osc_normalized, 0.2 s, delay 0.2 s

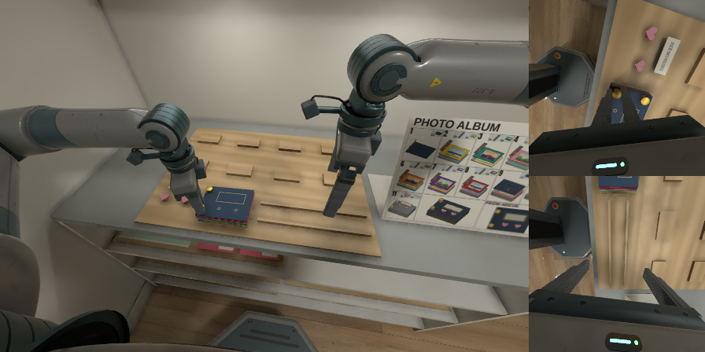R 447 -101 167, 1 0 -100, 99 -14 1, 128. L 416 240 59, 0 0 -100, 91 40 0, 20. Base. Head 9 47. Camera 134 13 523, 67 10 -73, 15 -99 0

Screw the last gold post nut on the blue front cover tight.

[0.000, 0.000, 0.000, 0.000, 0.000, 0.000, -1.00, 0.000, 0.000, 0.000, -0.001, 0.001, 0.026, 0.54, 0.000, 0.000, 0.000, 0.000, 0.000]
